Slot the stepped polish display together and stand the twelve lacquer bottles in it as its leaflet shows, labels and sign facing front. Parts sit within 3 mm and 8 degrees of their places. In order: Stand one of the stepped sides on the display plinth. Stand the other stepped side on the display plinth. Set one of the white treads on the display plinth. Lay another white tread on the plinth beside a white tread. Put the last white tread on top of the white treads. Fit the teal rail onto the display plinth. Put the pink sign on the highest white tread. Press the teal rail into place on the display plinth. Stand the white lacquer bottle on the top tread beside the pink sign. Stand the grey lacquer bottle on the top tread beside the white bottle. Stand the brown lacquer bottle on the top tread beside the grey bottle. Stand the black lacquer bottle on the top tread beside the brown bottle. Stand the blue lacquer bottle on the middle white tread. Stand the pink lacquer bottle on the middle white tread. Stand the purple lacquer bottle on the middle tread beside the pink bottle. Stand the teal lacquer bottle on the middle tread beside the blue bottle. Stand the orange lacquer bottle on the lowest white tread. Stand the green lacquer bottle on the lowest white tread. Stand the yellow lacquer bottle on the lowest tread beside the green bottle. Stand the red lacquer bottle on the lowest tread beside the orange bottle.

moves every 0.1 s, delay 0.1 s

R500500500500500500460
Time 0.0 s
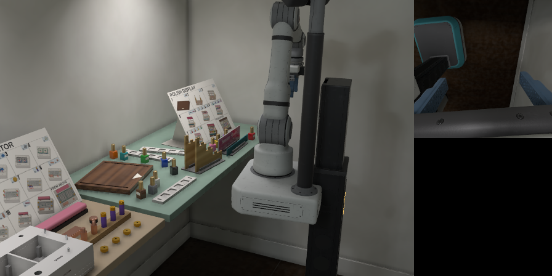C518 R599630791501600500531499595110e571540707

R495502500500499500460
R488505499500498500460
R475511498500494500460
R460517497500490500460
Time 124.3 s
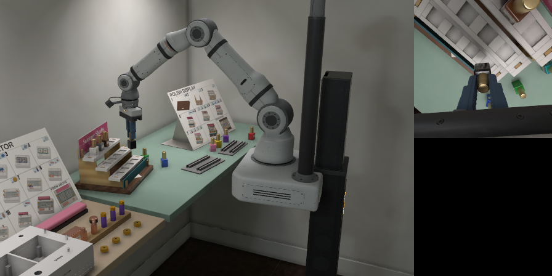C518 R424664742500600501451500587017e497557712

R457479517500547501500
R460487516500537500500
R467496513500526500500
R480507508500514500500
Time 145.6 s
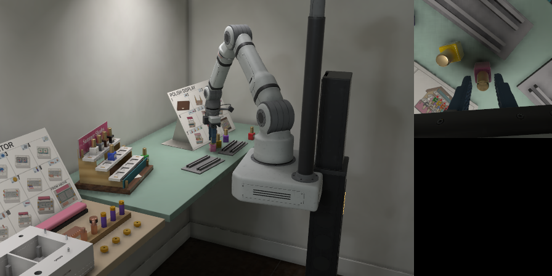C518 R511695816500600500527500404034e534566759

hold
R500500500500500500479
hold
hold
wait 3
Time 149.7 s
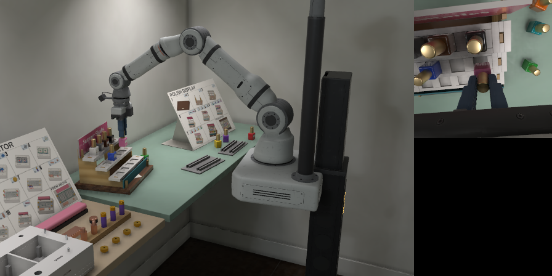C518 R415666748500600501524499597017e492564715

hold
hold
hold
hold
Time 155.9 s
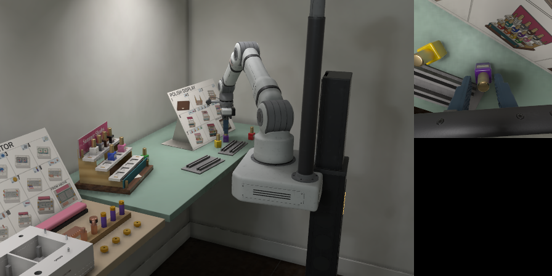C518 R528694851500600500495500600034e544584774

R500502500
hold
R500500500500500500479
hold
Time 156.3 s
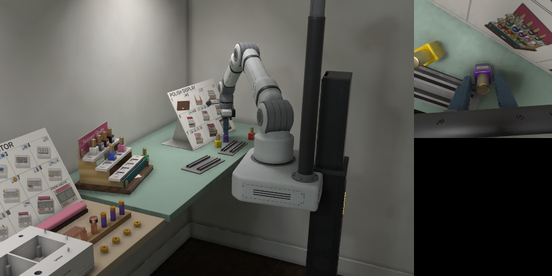C518 R528695851500600501495499600034e544585775

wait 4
R500500500500500500494
hold
hold
R500500500500500500517
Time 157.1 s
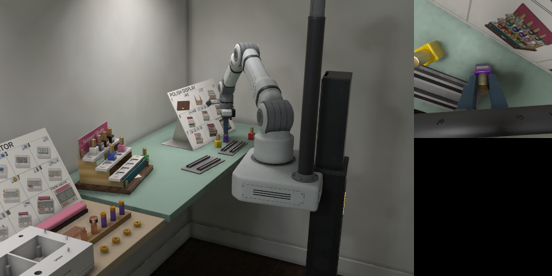C518 R528695851500600501495499600017e544585775

hold
hold
hold
hold
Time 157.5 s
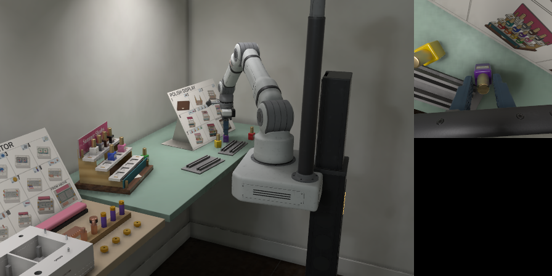C518 R528695851500600501495499600034e544585775

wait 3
R500492500
R500485500500502500500
R500481500500515500500
R500484500500531500500
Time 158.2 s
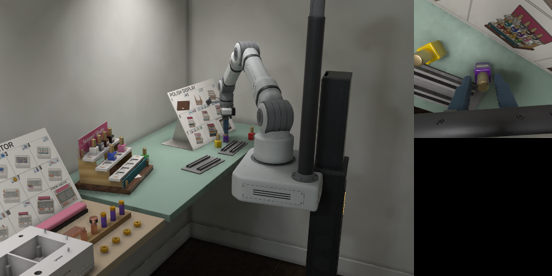C518 R528692851500600501495499600034e545583774

R500489500500543500500
R500493500500548500500
R500495500500551500500
R500496500500552500500
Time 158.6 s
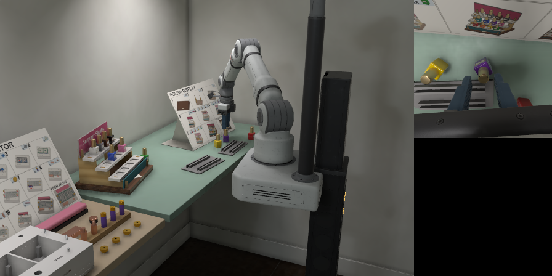C518 R528688851500600501546499589034e545580773

R500496500500552500500
R500496500500552500500
R500496500500552500500
R500496500500551500500
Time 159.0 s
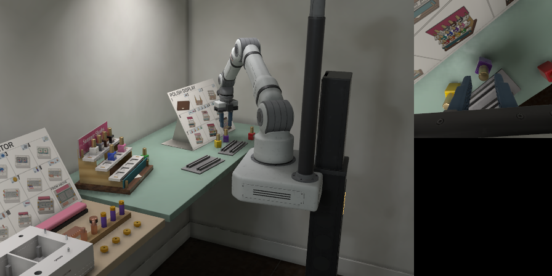C518 R528686851501600501593499536034e545580772

R500496500500551500500
R500496500500552500500
R500496500500552500500
R500496500500552500500
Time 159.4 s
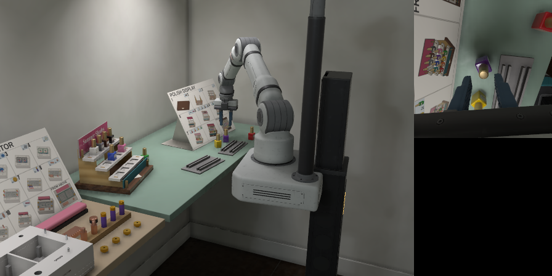C518 R528684851501600500594500466034e545579772

R500495500500552500500
R500495500500552500500
R500497500500551500500
R501501500500547500500
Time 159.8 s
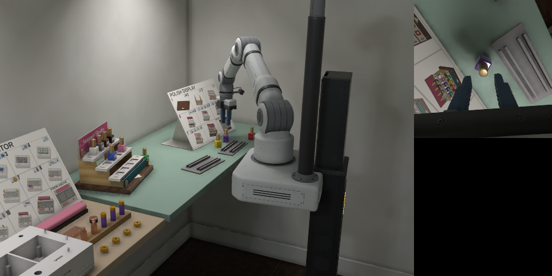C518 R528683851501600500548500412034e545578772

R501508500500530500500
R500513500501513500500
R500511500
R500505500500500500500
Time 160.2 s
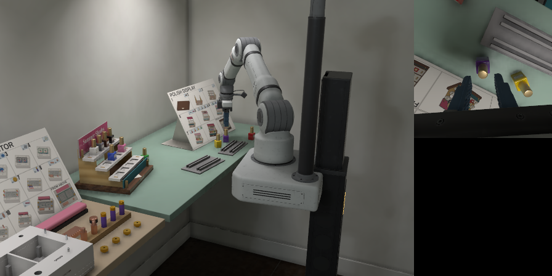C518 R528685851500600500505500400034e545579772

R500500500
hold
hold
hold
R500504500
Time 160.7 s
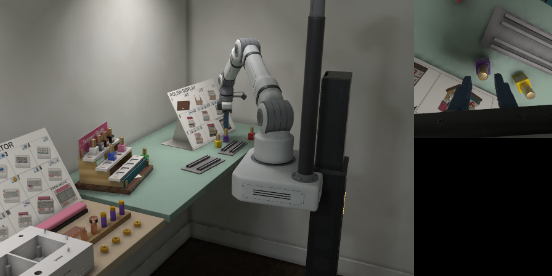C518 R528686851500600500505500400034e545580772

R501509500
R501515500500501500500
R501518500500502500500
R500517500
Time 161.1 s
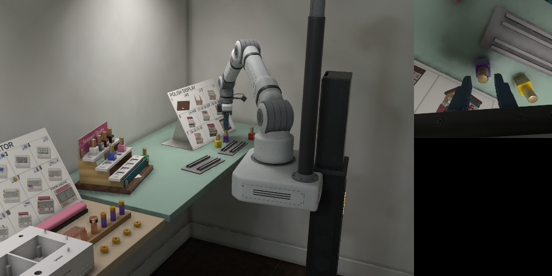C518 R528690851500600500505500400034e545582773

R500513500
R500506500
hold
hold
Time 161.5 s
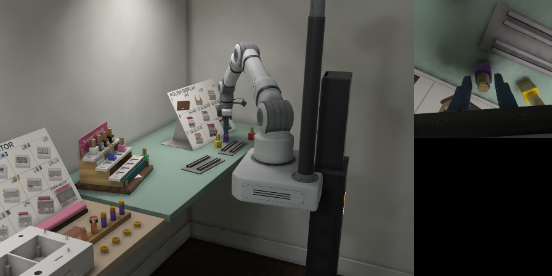C518 R528695851500600500503500400034e544585775

R500500500500500500479
hold
hold
hold
hold
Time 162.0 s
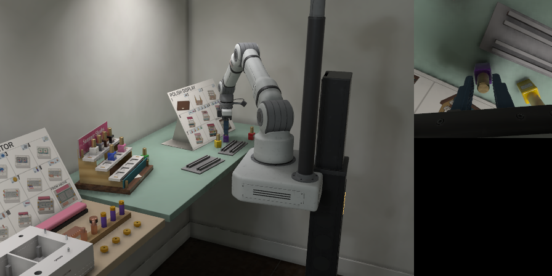C518 R528695851500600500503500400023e544585775

hold
hold
R500500500500500500494
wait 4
R500492499500499500500
R499481498500497500500
R495464494500492500500
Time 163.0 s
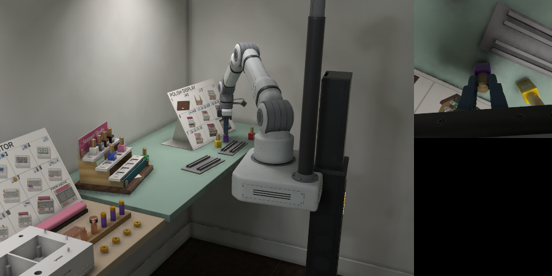C518 R528694851501600500504500400017e544585775

R491452487500486500500
R484447474500481500500
R477451463500478500500
R470459454500475500500
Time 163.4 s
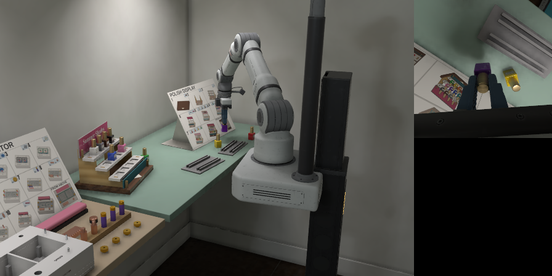C518 R525678846500600501521501402017e544572767

R467468449499473500500
R465476446499471500500
R464481444499469500500
R463486443499467500500
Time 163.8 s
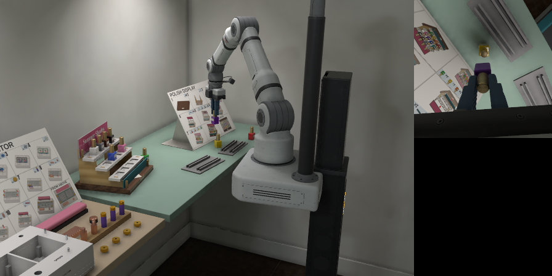C518 R512664826500600501555501416017e539555752

R462488443499466500500
R460489444499466500500
R458489446500465500500
R456489447500464500500
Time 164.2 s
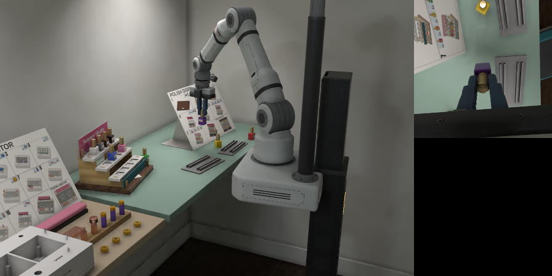C518 R496658804501600501587500450017e534546737

R454489449499464500500
R453489451499464500500
R451489453499464501500
R449489454500464501500
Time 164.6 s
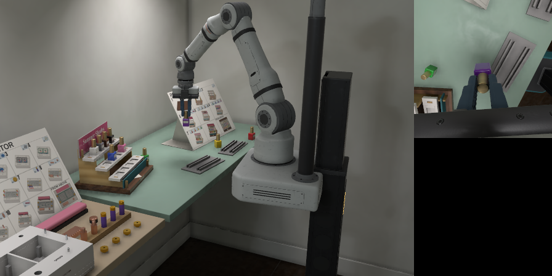C518 R478654783501600501600499498017e528542726

R447489456500465500500
R446489458500466500500
R445490460499467500500
R444490461499468501500
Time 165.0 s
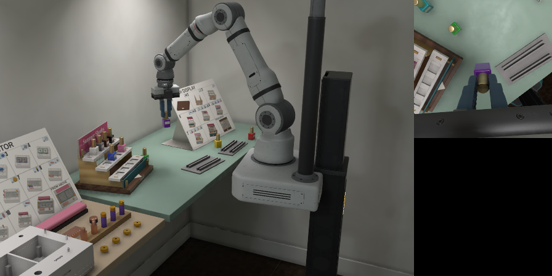C518 R457650765500600501589499546017e521542717

R443492462499469500500
R442497463500470501500
R443505463500472501500
R446516465500475501500
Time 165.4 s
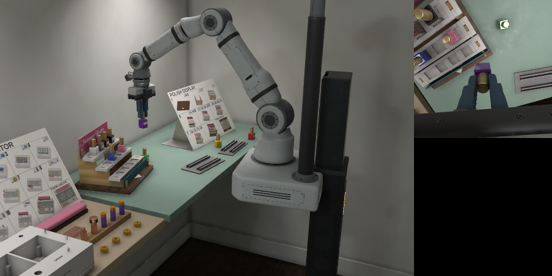C518 R434647750500600501561499579017e509547712

R451528468500477500500
R463541477500480500500
R477546486500484501500
R490539494499491501500
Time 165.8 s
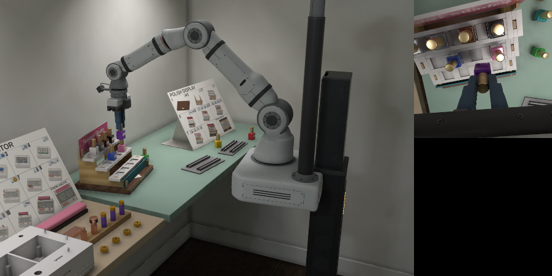C518 R414657737500600501532499595017e494559709

R497526498
R500512500
hold
hold
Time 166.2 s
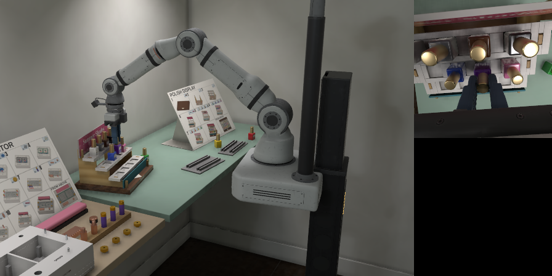C518 R412669735500600500524500597017e489565710

hold
hold
R500501500
R500503500
R500504500
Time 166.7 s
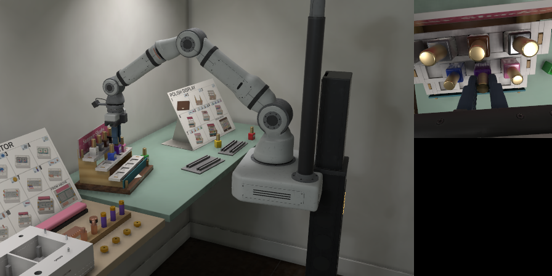C518 R412669735499600500524500597017e489565710

R500505500
R500507500
R500508500
R500506500
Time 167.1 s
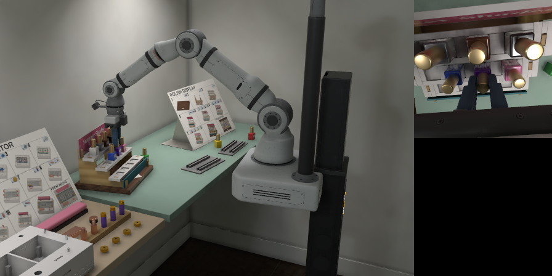C518 R411672735499600500524500597017e488566710

hold
hold
R500501500500500500517
hold
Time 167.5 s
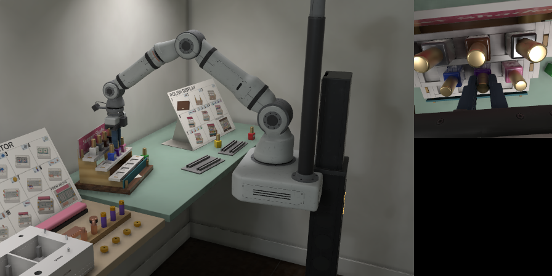C518 R411673735499600500524500597017e488566710

hold
hold
R501499500
hold
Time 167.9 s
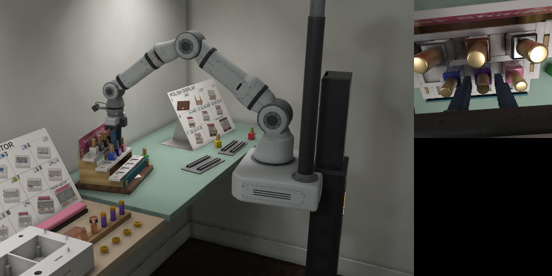C518 R411673735499600500524500597034e488566710

hold
hold
R500493500
R500484501
R501473505500501500500
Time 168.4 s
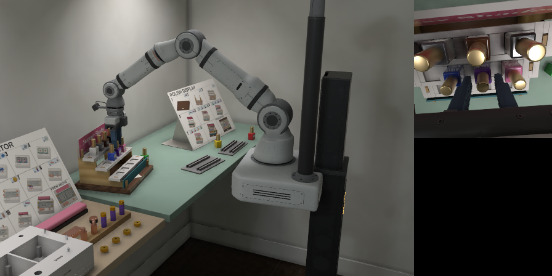C518 R411671735499600500524500597034e488566710

R502468512500503500500
R503472526500505500500
R504483540500507500500
R505496554500510500500
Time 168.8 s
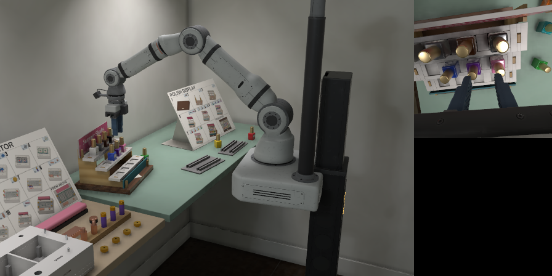C518 R412660742499600500529500596034e492562711

R506507560500512499500
R505516562500512499500
R502522560500512500500
R499530554501512500500
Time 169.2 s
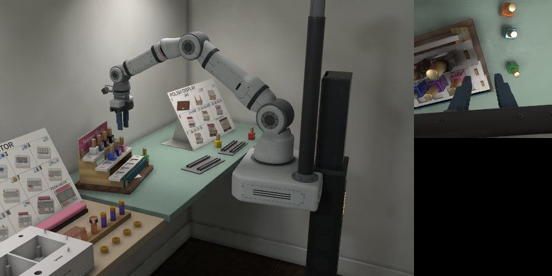C518 R414663766500600500543500590034e491569723

R495537546501511500500
R490542535501509500500
R488542524500507501500
R491533513
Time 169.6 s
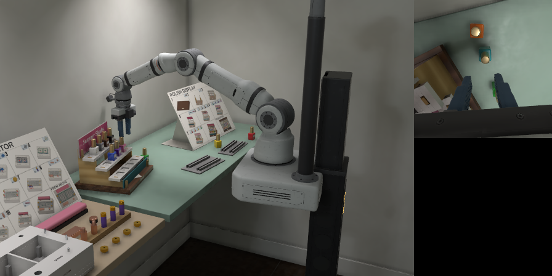C518 R412679783501600500556499583034e487586735

R494521505
R497509501501500500500
hold
hold
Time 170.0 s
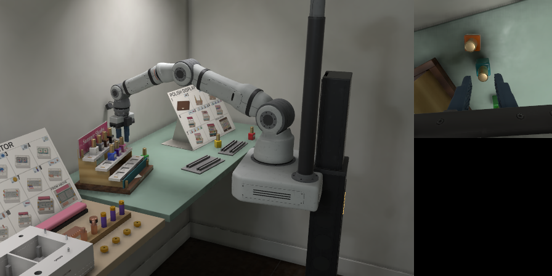C518 R410686786500600501558499582034e484597737

hold
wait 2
R501504500
R501509500
R501516500500499500500
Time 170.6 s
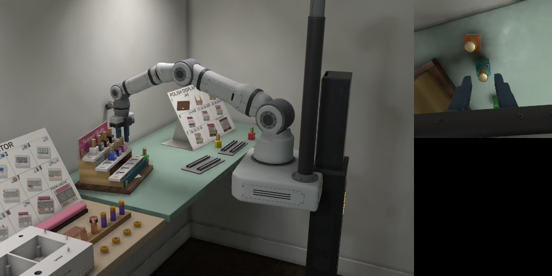C518 R410687786500600501558499582034e484597737

R500519500
R500517499
R500512499
hold
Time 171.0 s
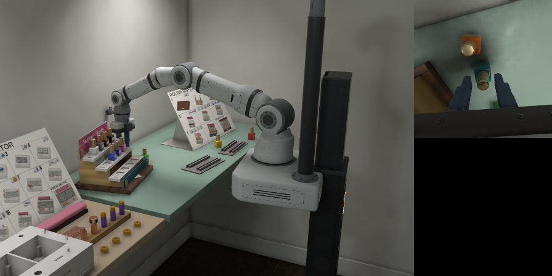C518 R410694786500600501557499582034e483601738

R500501500
hold
R500500500500500500479
hold
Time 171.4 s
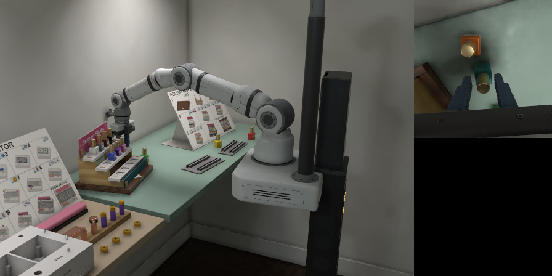C518 R410695786500600501557499582034e483602738

hold
hold
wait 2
R501499500500500500494
hold
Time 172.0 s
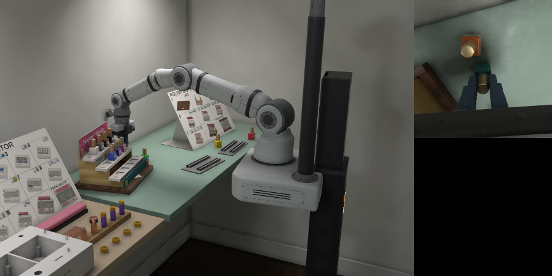C518 R410695786500600501557499582017e483602738

hold
hold
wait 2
R501493500
R502484499500499500500
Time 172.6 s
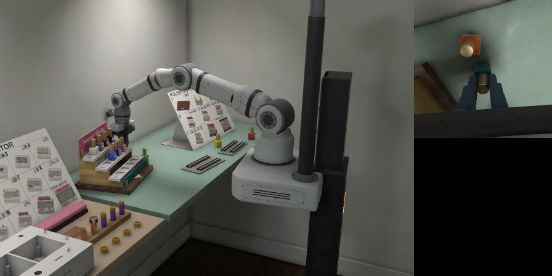C518 R410695786500600501557499582017e483601738

R504468495500498500500
R507457490500497500500
R508447483500496500500
R508444476500495500500
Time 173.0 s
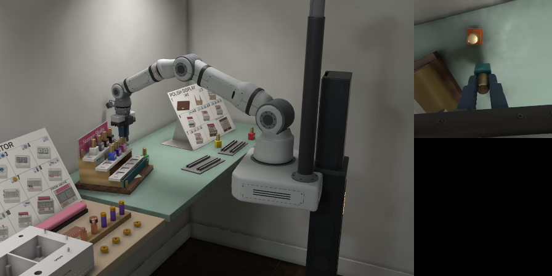C518 R412682783500600501555499584017e485592736

R505446467499494500500
R502451460499493500500
R499459453500493499500
R497465448500493499500
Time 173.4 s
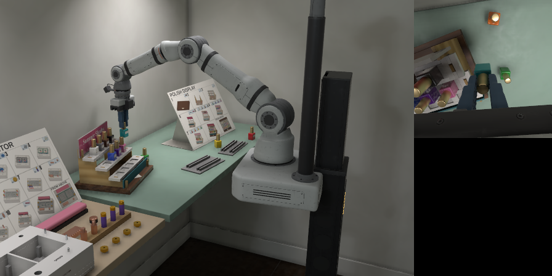C518 R413661769499600501547500588017e490573728

R495472444500493500500
R493477442499493500500
R492483440499493500500
R491488439499493500500
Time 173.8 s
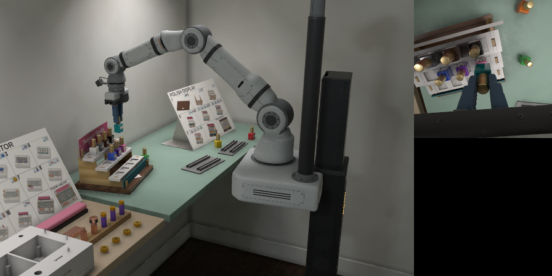C518 R411650747500600501538500592017e493562715

R491496438500493500500
R491503440500494500500
R492517447500494500500
R493528456499495500500
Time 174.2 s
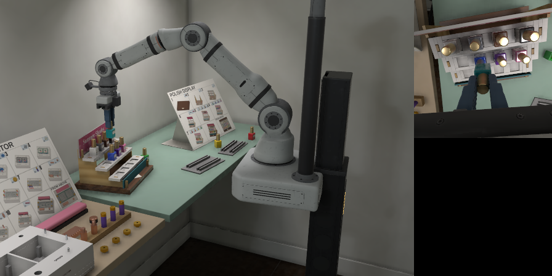C518 R407649722500600501530499596017e493558703

R495539470499496500500
R497542482500497500500
R499535493
R500522498
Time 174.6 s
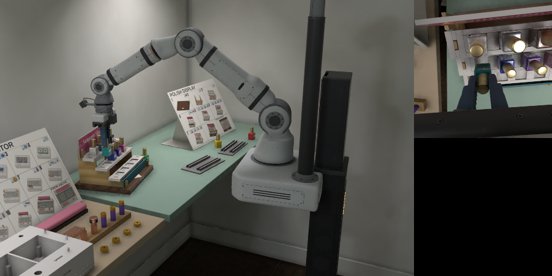C518 R405665711500600501524499597017e488563698

R501510500
hold
hold
hold
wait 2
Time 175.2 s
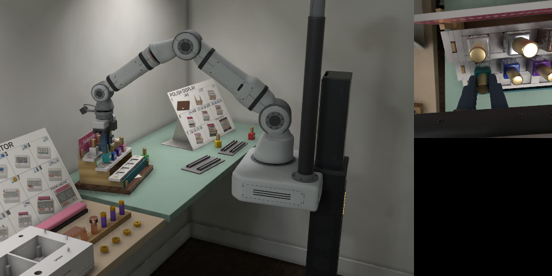C518 R405669711500600501524500597017e486565698

R500499500
hold
R500499500
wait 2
R500501500
R500502500
R500504500
R500505500
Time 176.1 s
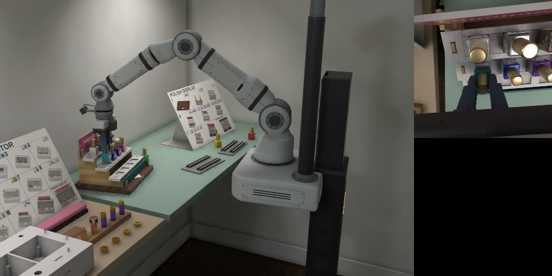C518 R405669711500600501524500597017e486565698

R500507500
R500508500
R501506500
hold
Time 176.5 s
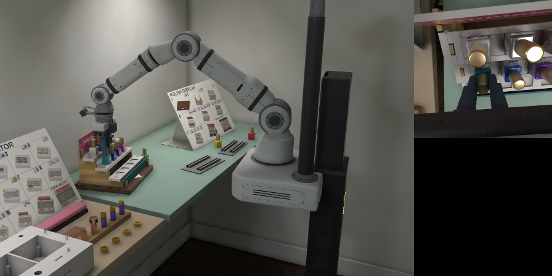C518 R405672711500600501524500597017e485566698

hold
hold
R500500500500500500517
hold
hold
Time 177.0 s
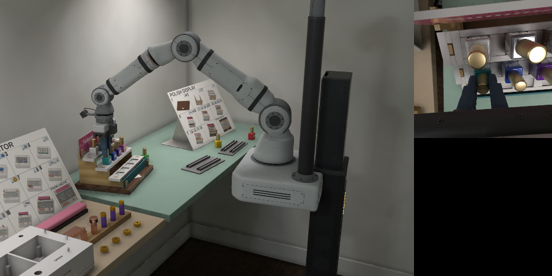C518 R405673711500600500524500597017e485567698

hold
hold
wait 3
R500492500
R500483501500499500500
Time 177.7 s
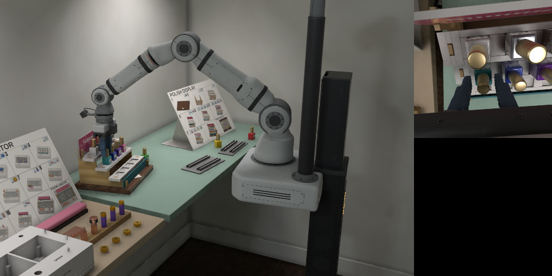C518 R405673711500600500524500597034e485567698

R501472507500495500500
R504466516500490500500
R507468533500483500500
R511477548500477500500
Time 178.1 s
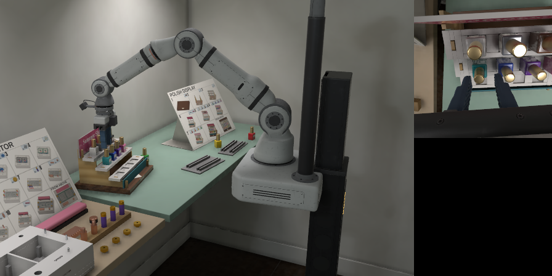C518 R406663714500600501518500598034e488563699

R513488560500471500500
R513495563500467500500
R512500564500463500500
R512504564500462500500
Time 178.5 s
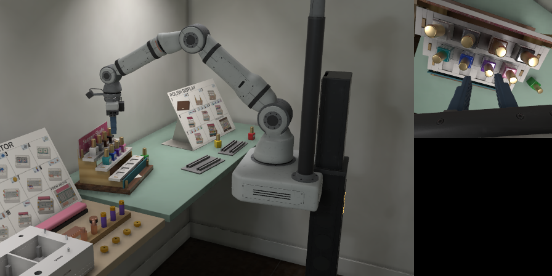C518 R411657736499600500480500598034e492561709

R510510564500461500500
R506514563501461500500
R501521560501462500500
R496527557501464500500
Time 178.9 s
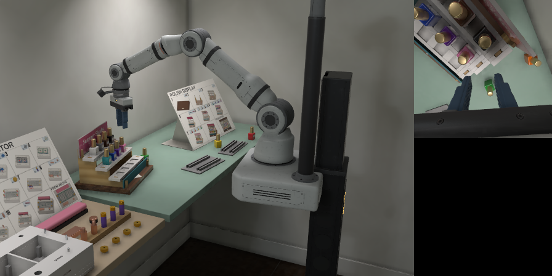C518 R415660761500600500433500574034e492567722

R489534551500467500500
R484539544500470500500
R480541532501476501500
R480539523501482501500
